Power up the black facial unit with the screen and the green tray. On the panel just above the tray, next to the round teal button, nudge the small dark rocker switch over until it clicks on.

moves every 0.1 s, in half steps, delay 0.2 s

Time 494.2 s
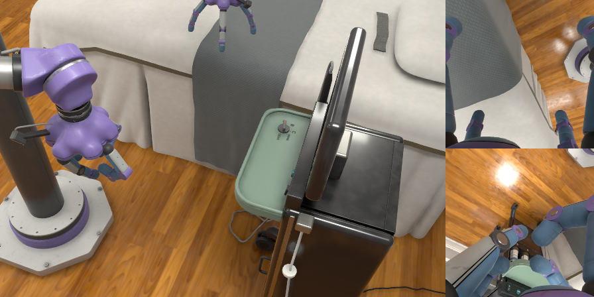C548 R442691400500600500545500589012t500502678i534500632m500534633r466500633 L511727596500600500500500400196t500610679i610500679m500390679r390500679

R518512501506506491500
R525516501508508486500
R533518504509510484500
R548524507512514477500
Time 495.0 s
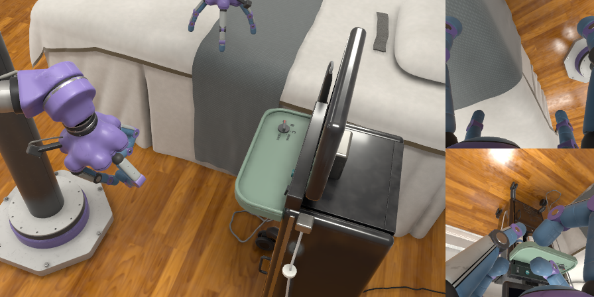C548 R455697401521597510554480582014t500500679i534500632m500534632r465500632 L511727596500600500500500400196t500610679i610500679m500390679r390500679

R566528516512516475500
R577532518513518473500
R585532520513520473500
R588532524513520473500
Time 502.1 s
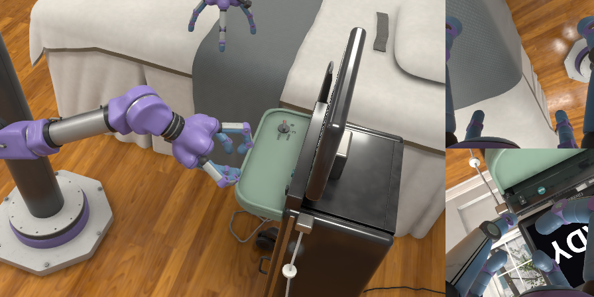C548 R521708423578562498561423518059t500468689i546500658m500546658r453500658 L511727596500600500500500400196t500610679i610500679m500390679r390500679

Rt500468490i525499500m500526500r475500500
Ri509499499m500509499r491500499
hold
Rt500497499
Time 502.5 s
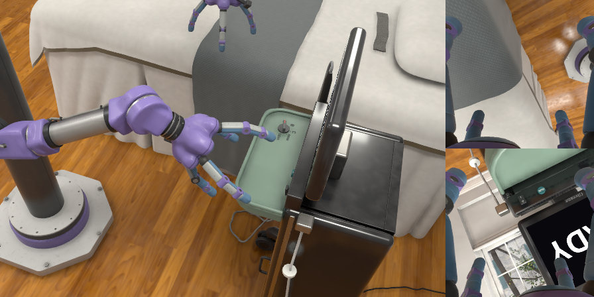C548 R521708423578562498561423518195t500393680i607500679m500608679r392500679 L511727596500600500499500400196t500610679i610500679m500390679r390500679

Rt500499500
hold
Rt500501500
hold
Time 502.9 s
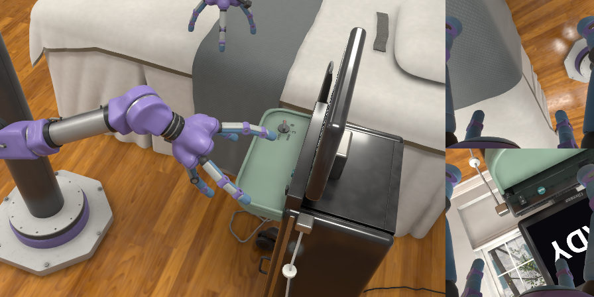C548 R521708423578562498561423518195t500389679i610500679m500610679r390500679 L511727596500600500500500400196t500610679i610500679m500390679r390500679

hold
hold
hold
hold
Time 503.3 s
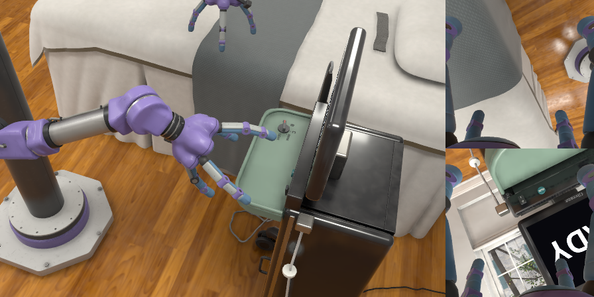C548 R521708423578562498561423518195t500390679i610500679m500610679r390500679 L511727596500600500500500400196t500610679i610500679m500390679r390500679

hold
hold
hold
hold
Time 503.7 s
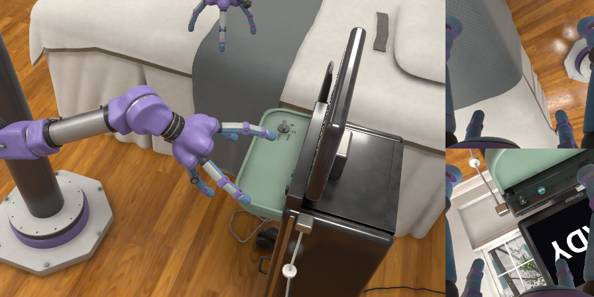C548 R521708423578562498561423518195t500390679i610500679m500610679r390500679 L511727596500600500500500400196t500610679i610500679m500390679r390500679

done
